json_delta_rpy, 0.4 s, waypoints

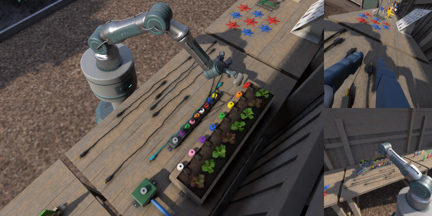R 578 517 57, -9 89 -45, 98 16 11, 38. Base. Camera 944 -373 987, -38 34 -86, 68 73 -1

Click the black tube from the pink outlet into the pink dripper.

{"arm": {"position": {"x": 0.1, "y": 8.3, "z": -11.8}, "rotation": {"roll": 0.1, "pitch": 0.0, "yaw": -0.5}}}
